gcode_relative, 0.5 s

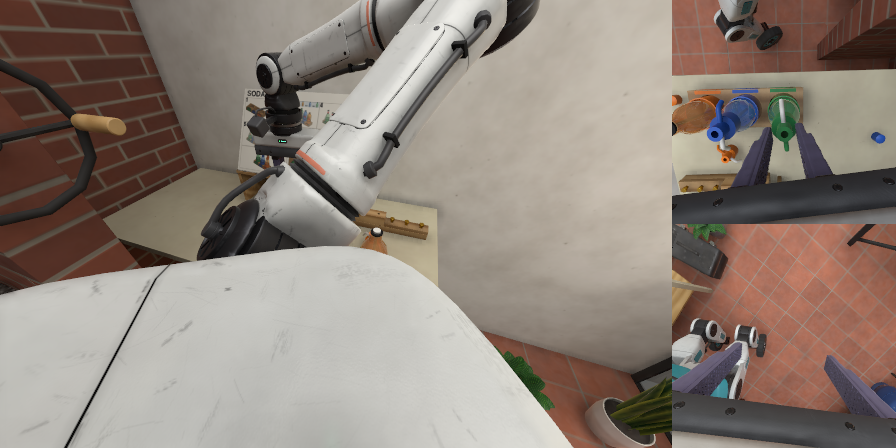R 264 -352 298, 0 0 -100, 0 -100 0, 128. L 77 565 234, 0 1 -100, -92 39 1, 36. Base. Head 79 38. Camera 86 84 532, 15 77 -62, 98 -19 0

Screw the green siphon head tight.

T2 G91 G1 X-0.6 Y0.0 Z-0.4 A-0.2 B-0.3 C57.7 S35.8
